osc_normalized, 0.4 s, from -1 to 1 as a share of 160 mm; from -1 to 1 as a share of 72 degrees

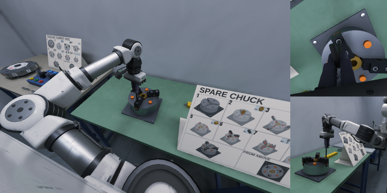R 619 228 254, -1 1 -100, 28 96 0, 8. Base. Camera 247 29 613, 67 25 -70, 35 -94 0

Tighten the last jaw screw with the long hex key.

[0.016, 0.016, -0.001, -0.001, 0.002, -0.683, 1.00, 0.000, 0.000, 0.000]
